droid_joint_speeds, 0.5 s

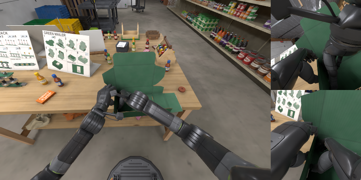R joints 39 10 -56 109 15 -77 76, 440 101 877, 0 51 -86, 100 0 0, 60, tips 13 10 124, 21 86 125, 4 84 125, -12 85 122, -27 84 111. L joints 6 24 -29 132 -20 -57 48, 458 124 922, 62 -15 -77, -78 -3 -63, 58, tips 11 -7 124, 21 -80 126, 4 -81 125, -12 -81 122, -27 -83 109. Torso joints 291. Base. Head 0 46. Camera 92 1 1380, 67 0 -75, 0 -100 0

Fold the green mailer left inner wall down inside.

[0.00, 0.00, 0.00, 0.00, 0.00, 0.00, 0.00, 0.39, 0.005, -0.002, 0.001, 0.000, 0.000, 0.000, 0.000, 0.000, 0.000, 0.000, 0.000, 0.000, 0.000, 0.000, 0.000, -0.01, 0.02, 0.00, -0.01, 0.03, 0.05, 0.01, 0.59, 0.006, -0.011, 0.001, 0.000, 0.000, 0.000, 0.000, 0.000, 0.000, 0.000, 0.000, 0.000, 0.000, 0.000, 0.000, 0.000, 0.000, 0.000, 0.000, 0.00, 0.00]
